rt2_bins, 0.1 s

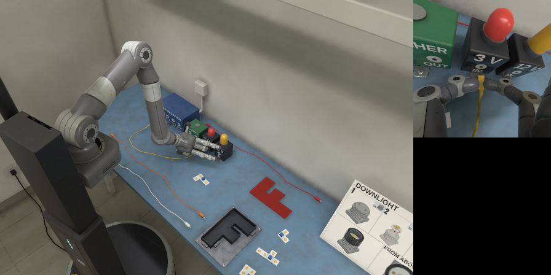R 579 -191 43, 65 -41 -63, -24 -91 34, 6, tips 0 -17 157, 30 126 156, 0 12 159, -30 123 158. Base. Camera -423 -861 1324, 59 38 -71, 54 -84 -1

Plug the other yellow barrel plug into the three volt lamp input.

0 129 127 128 128 128 127 255 128 128 128 128 128 128 128 128 128 128 128 128 128 128 128
